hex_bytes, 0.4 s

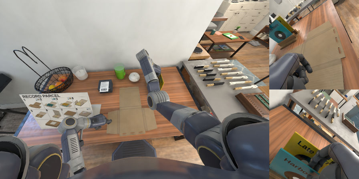R 163 558 530, 0 100 0, 100 0 9, 12, tips 15 33 125, 24 60 126, 6 61 125, -10 40 66, -22 39 60. L -208 666 150, 8 100 4, -90 9 -43, 27, tips 16 -18 106, 16 -76 108, 6 -43 74, -10 -40 66, -22 -39 60. Base. Camera 743, 0 82 57, 100 0 0

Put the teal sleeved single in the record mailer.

7FF80180F800800800FE780285C8018017A58028007AC802800800800800800800800800800800800800B7A800800800800800800800800800800800800800800800800800800
